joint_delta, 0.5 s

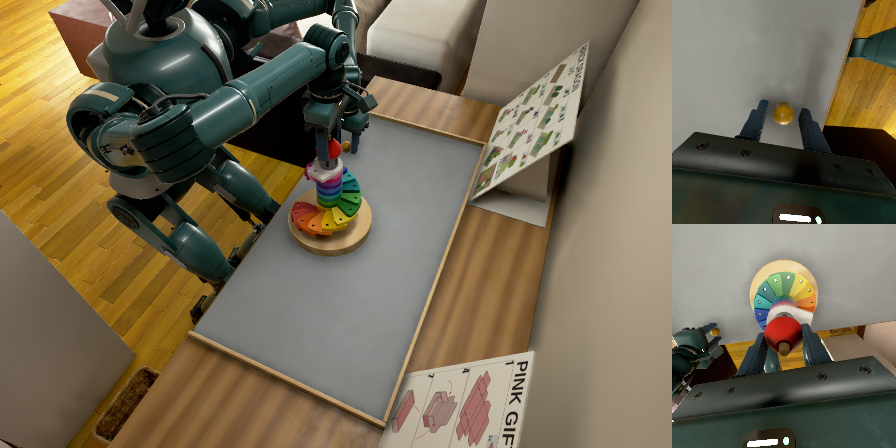R joints 122 25 -100 100 -61 89 74, 408 -64 993, 0 0 -100, -3 -100 0, 47. L joints 91 54 -106 124 -98 77 -34, 362 201 765, 0 0 -100, -97 24 0, 44. Torso joints 271. Base. Camera 638 -686 1564, -21 59 -78, 95 32 -1

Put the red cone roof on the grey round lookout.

R500500500501499499501520 L499501500500498499500460 B500500500
